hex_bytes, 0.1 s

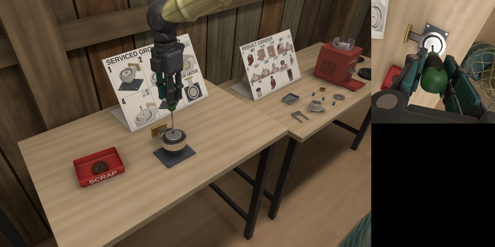R -56 447 720, 2 100 1, 68 -1 -73, 31. Camera 704, -1 62 79, 100 2 0

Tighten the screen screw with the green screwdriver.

8017FB8007DC7FFAC1CEB
